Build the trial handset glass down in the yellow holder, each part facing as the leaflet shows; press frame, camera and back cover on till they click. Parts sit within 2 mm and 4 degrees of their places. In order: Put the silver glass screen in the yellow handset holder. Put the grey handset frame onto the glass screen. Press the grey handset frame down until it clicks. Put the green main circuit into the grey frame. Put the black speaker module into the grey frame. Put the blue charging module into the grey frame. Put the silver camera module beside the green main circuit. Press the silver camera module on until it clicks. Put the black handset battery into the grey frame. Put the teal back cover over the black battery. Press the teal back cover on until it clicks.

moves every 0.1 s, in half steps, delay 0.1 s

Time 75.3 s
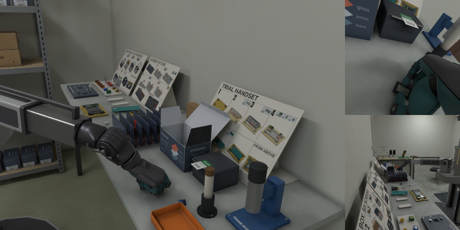C520 R485634442504598518599499483002t518531604i519562604m507533576r492529570l483531561e432584443

R498450505498502490500r500501498
R493432520496506480500
R488420538494508472500
R482426558495512467500
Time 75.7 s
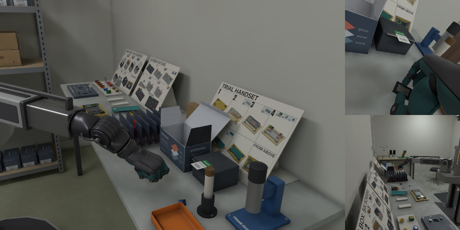C520 R485623445516598516597487481002t518531604i519562604m507533576r492529569l483531561e427578446

R480438574497514468500
R478454586501514478500
R479462592505514487500
R479470598507512495500
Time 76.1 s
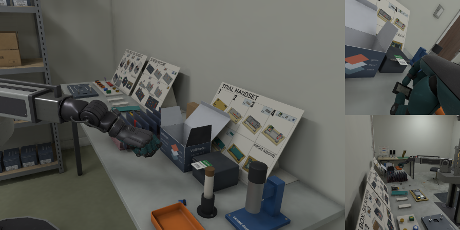C520 R481610461535593512591469471002t518531604i519562604m507533576r492529569l483531561e414573463

R480474600509512501500
R477478604510514502500
R476482606511514504500
R473484610511512506500
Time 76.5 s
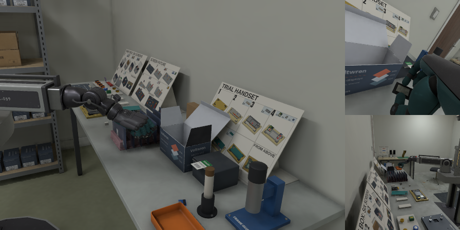C520 R475604482537592514587471460002t518531604i519562604m507533576r492529569l483531561e407568483

R470486613511512510500
R467488616509514520500
R465490620506514528500
R461492621504512529500
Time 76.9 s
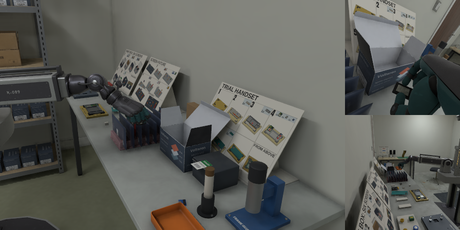C520 R469601504531594516585481451002t518531604i519562604m507533576r492529569l483531561e403563504

R457492623501512528500
R449494624501514522500
R445494624502514514500
R439494620501514508500
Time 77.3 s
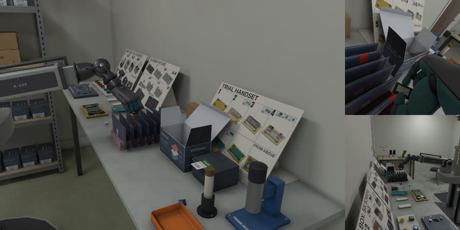C520 R457600533515598514580496441002t518531604i519562604m507533576r492529569l483531561e402557528

R432496621500514504500
R427498619501514502500
R425498615501514502500
R423500609502514504500
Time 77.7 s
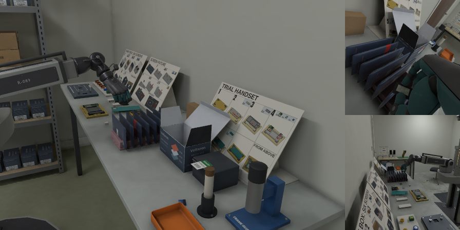C520 R442598559516598512573497432002t518531604i519562604m507533576r492529569l483531561e392555551

R421502604502512504500
R422502597502512504500
R420502593502514504500
R421504589502514504500
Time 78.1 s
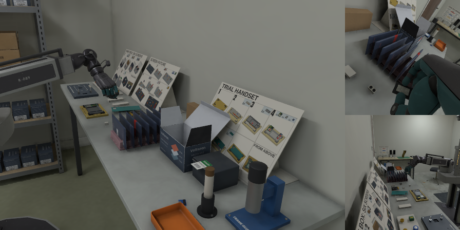C520 R424598581517598511566497425002t518531604i519562604m507533576r492529569l483531561e380555572

R422506586502514504500
R423506579502514504500
R424508576502514504500
R427512573502514504500
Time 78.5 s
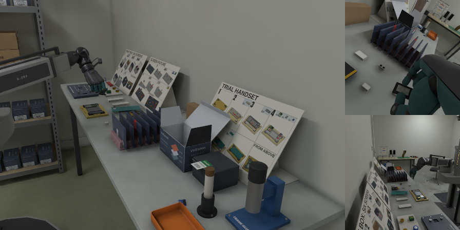C520 R407599599518598509557497418002t518531604i519562604m507533576r492529569l483531561e368555591

R431520571502514504500
R437538562502512504500
R450558550500508504500
R473580529500504504500
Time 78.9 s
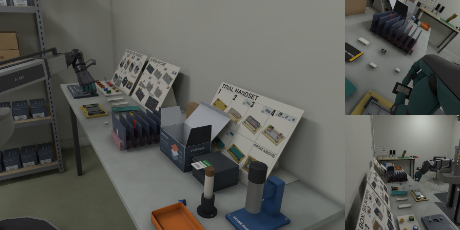C520 R392605613519598508548498412001t518531604i519562604m507533576r492529569l483531561e357558606

R493592509501502502500
R502584499501502502500
R503562497
R503536497
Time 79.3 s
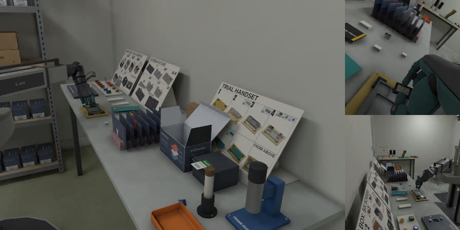C520 R390623615519598507546497411001t518531604i519562604m507533576r492529569l483531561e355573611

R501518497
R502506499
hold
hold
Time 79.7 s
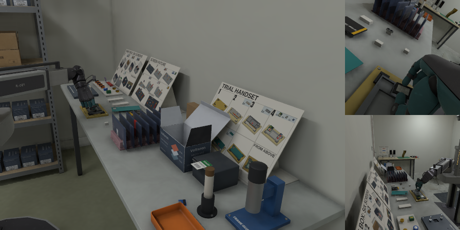C520 R390627615518598507546498411001t518531604i519562604m507533576r492529569l483531561e355577610

hold
Rt499502499i501495498r500500498
hold
R503498497
hold
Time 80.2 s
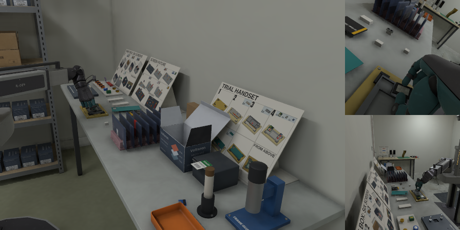C520 R390627615518598507546498411001t517531604i519561604m507533576r492529568l483531561e356577610

hold
R502500499
hold
R500502500504502498500
R499504498508504494500
R497506497514506492500
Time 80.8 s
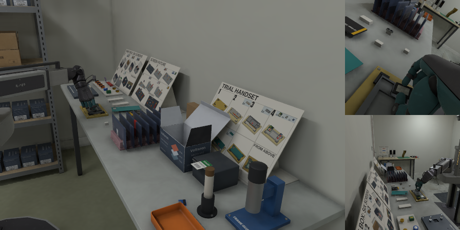C520 R390627615519598508546498411001t517531604i519561604m507533576r492529568l483531561e355577610

R497508497516508491500
R497508499512508493500
R499508498
R502508499
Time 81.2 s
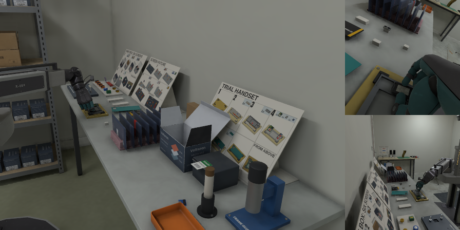C520 R389628615526595516541504409001t517531604i519561604m507533576r492529568l483531561e353579607

hold
R504502498
R507500497
R507500497
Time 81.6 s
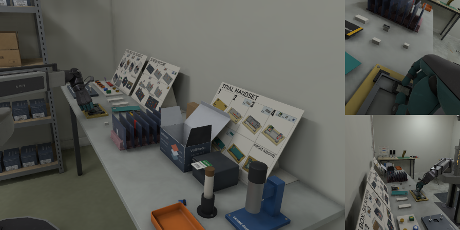C520 R389629615526595516541505409001t517531604i519561604m507533576r492529568l483531561e353580607

R506500498499500498500
R503500497500500496500
R501500497499500494500
R502500499499500492500t500502498i500496498l501500501
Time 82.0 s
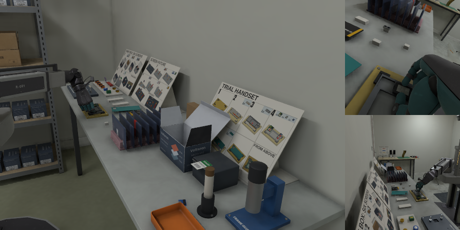C520 R390630615527595516541504409001t517531604i519561605m507533576r492529568l483531561e353580607

R500502500501500491500
R500502500501500493500t500501499i500498499r500500499
R502500499500500496500t500500501i501500500r499500500l499500500
Rt500499500r499500500l499500500
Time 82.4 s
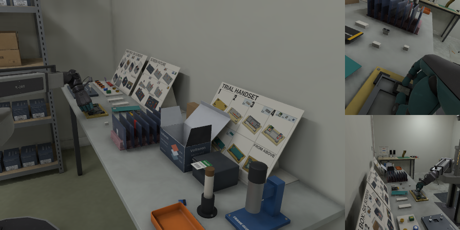C520 R390630615533593516541501409001t517532604i518562605m507533576r492529568l483531561e350582607

Rt500498500i500501500r500500499l500501500
Rr501500500l501500500
Rt500495500i499506500m500501505r500501503l501501502
Rt500496500m500502508r500500505l501500506
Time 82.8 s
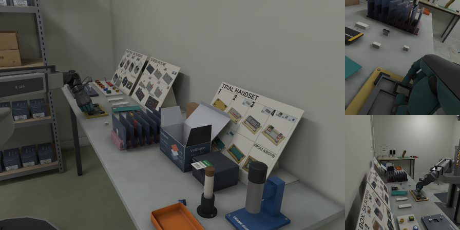C520 R390630615534593516541501409003t517530604i519563605m507533576r492529568l482531560e350582607

Rt500498500i499505500m500503508r499500506l500500506
Rm500502506r500500505l500500504
Rr500501503l500501502
R501498497m500501502r500501502l500501502
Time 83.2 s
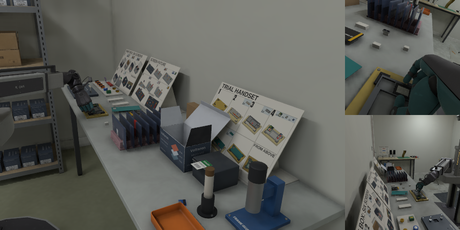C520 R390630615534593516541501409010t517527604i518569605m507535585r492530575l482531566e350582607

Rr499501502l500501504
R502496499m500501501
R502494499
hold
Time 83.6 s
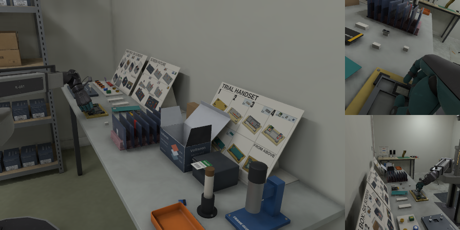C520 R390629615534593516541501409011t517527604i518569605m507536586r491531578l482532569e350582607

hold
hold
R502494499
R502486499
R502468499
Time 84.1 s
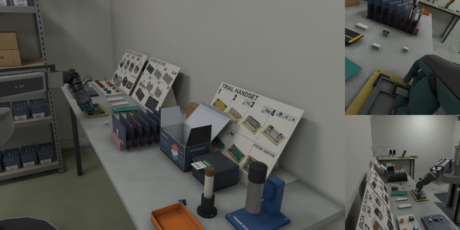C520 R390628615534593516541501409011t517527604i518569605m507537586r491531578l482532570e350581607

R505448496t500498500i499502500
R513428486t500497500
R525420472498498501500
R547436447499494503500i500501500
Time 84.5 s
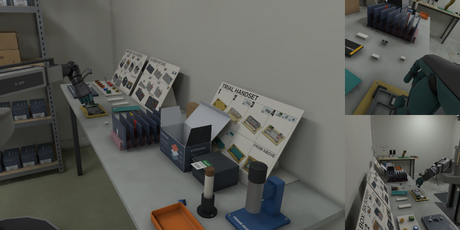C520 R391616613533593516541501409014t517525604i517571605m507537586r491531578l482532570e351572606

R566458426499490503500
R576476415497486503500
R579482411497484503500
R580486409497482503500
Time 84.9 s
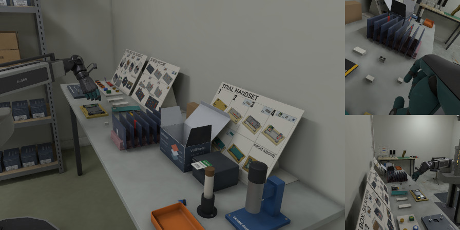C520 R403608600530594517548501412015t517524604i517571605m507537586r491531578l482532570e360563592

R581488406495482504500
R582490403494482502500
R584492403494482502500
R584492401494482502500
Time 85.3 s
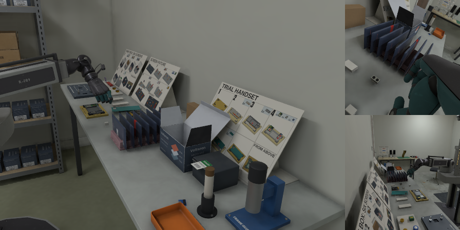C520 R422605578523596519561501420015t517524604i517571605m507537586r491531578l482532570e373561572

R586492396494482502500
R584494392496484502500
R582496388496484502500
R582496386494482502500
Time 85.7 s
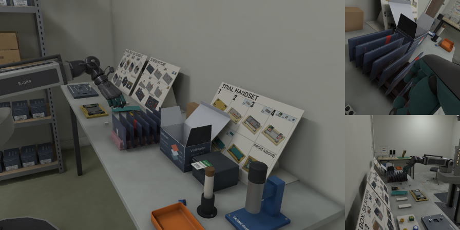C520 R439603557518597518570501429015t517524604i517571605m507537586r491531578l482532570e386559553

R581496385494482502500
R577496382495482498500
R571496382495484493500
R568496381494484485500
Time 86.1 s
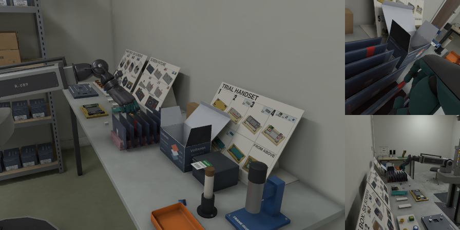C520 R456602532514597517580499439015t517524604i517571605m507537586r491531578l482532570e399558531

R566496380494484476500
R561496380492484471500
R558494381488484468500
R555496385486484473500
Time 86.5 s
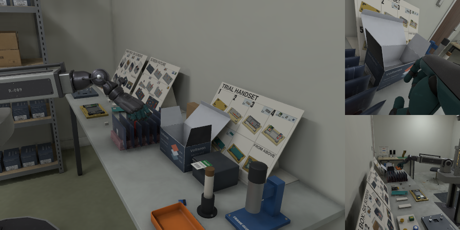C520 R469601507527595515585483450015t517524604i517571605m507537586r491531578l482532570e405561510

R555498385484486483500
R554500387483488490500
R554500387482486495500
R551500391481486497500
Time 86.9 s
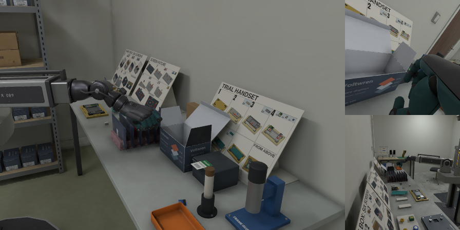C520 R481600483536593508588469463015t517524604i517571605m507537586r491531578l482532570e411564490

R549502392482488499500
R548502394482488499500
R548502394483486501500
R546504400485486505500
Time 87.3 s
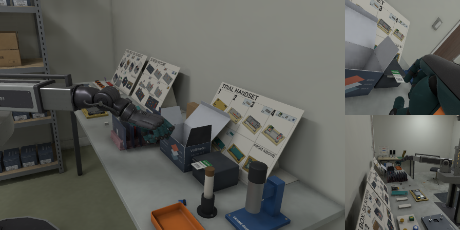C520 R492600460536593500591465477015t517524604i517571605m507537586r491531578l482532570e422565470

R546508400487486510500
R549510402490486522500
R548516405495486533500
R543532418500488535500
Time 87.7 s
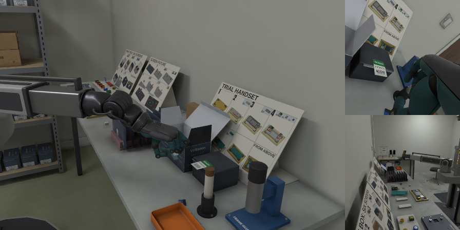C520 R501602439524597496596475490015t517524604i517571605m507537586r491531578l482532570e435563451

R535548435503490533500
R520558465505494526500
R508556488505498515500
R500538500
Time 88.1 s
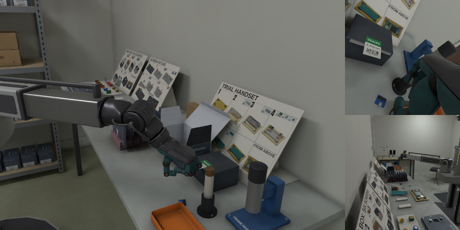C520 R507613427503600500600497496015t517524604i517571605m507537586r491531578l482532570e453564435

R500520500
R500506500498500501500
hold
hold
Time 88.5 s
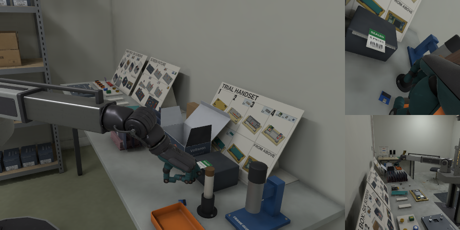C520 R506617427501600500600499496015t517524604i517571605m507537586r491531578l482532570e454568434

R501500502
hold
R501500502
R502500504
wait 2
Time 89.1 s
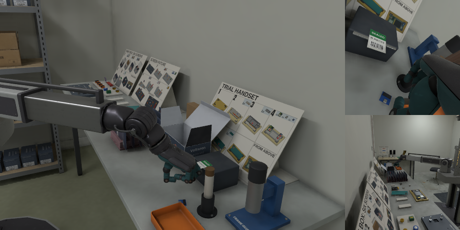C520 R507617428501600500600499496015t517524604i517571605m507537586r491531578l482532570e454568434

R500500500
hold
R500504500500498500500
R500510500500496500500
R497518499502492499500
R497524499502488499500
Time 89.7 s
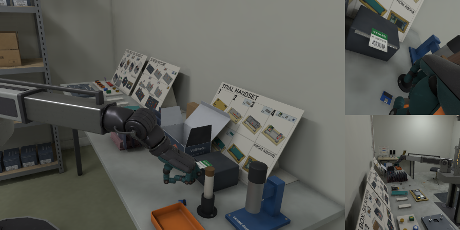C520 R506618428501600500600499498015t517524604i517571605m507537586r491531578l482532570e454569434

R499530498500488500500
R500532500500490500500
R500530500500494500500
R500530500
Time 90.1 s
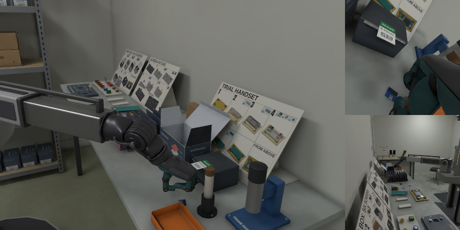C520 R506625427502600500600498506015t517524604i517571605m507537586r491531578l482532570e454574431

R500526500
R500520500
R500512500
R501506502
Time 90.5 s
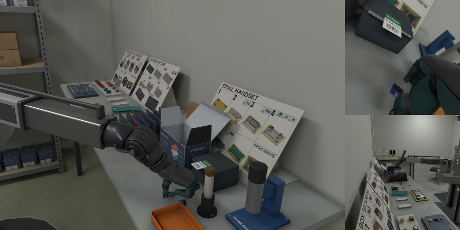C520 R506630427502600500600498507015t517524604i517571605m507537586r491531578l482532570e454579431

hold
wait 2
R502502499
R504504500
R506506499
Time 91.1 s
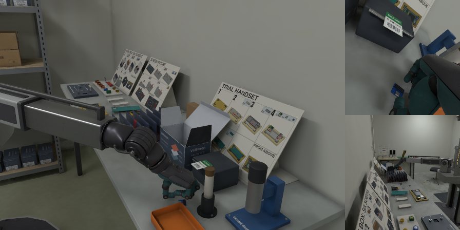C520 R506630427502600500600498507015t517524604i517571605m507537586r491531578l482532570e454580431

R507508501
R507510501
R504512500
R502512499
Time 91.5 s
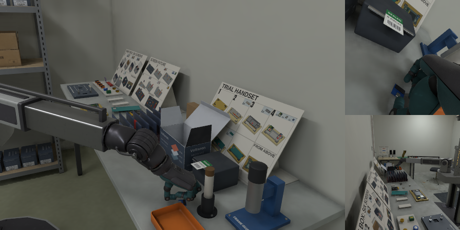C520 R507632427502600500600498507015t517524604i517571605m507537586r491531578l482532570e455581431

R500510500
R501506502
R501504502
hold
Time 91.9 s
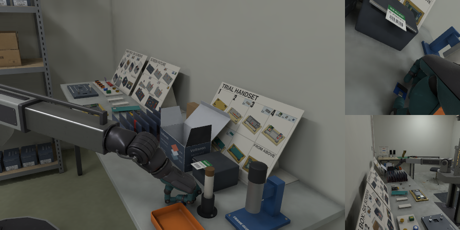C520 R507634427502600500600498507015t517524604i517571605m507537586r491531578l482532570e456583431

R500502500
R502504499
hold
R500500500
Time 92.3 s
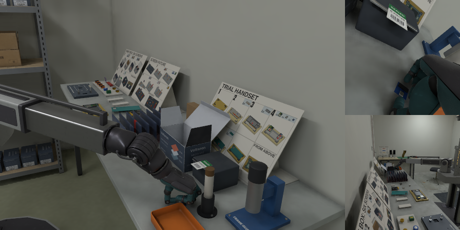C520 R507635427502600500600498507015t517524604i517571605m507537586r491531578l482532570e456584431

hold
Rr501500500
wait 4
R501498502t500502500i500499500
Rt500505500i500495500r499500500
Rt501509500i501492500
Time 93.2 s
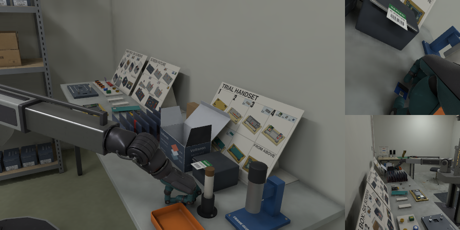C520 R507635427502600500600498507014t517525604i517571605m507537586r492531578l482532570e455584431

R502500499t500511500i501490499
Ri501495499
Rt500506500i501495499
Rt500495499i500498499r500500499
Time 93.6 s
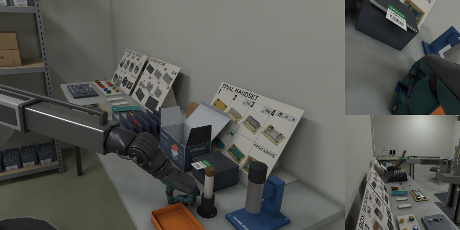C520 R507635427502600500600498507002t517533605i518563605m507537586r491531579l482532570e456583431

Rt501496498i501496498m500498496r500499496l501500497
Rl501499496
Rt501502499i501496499m500498496r500499496
Ri500497499m500498496r500499496l501499496
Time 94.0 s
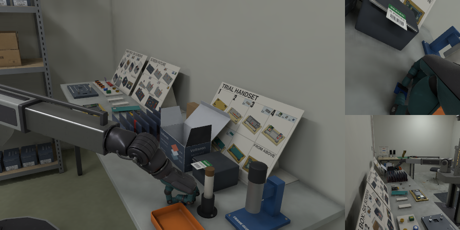C520 R507635427502600500600498507003t518530604i519560604m507535583r491531576l482532567e456583431

Rt500503499i500497499m500498496r500499496l501500496
Ri500496498m500499496r500499496
Rm500499496r500499496l501500498
R500496500m500500497r500500496
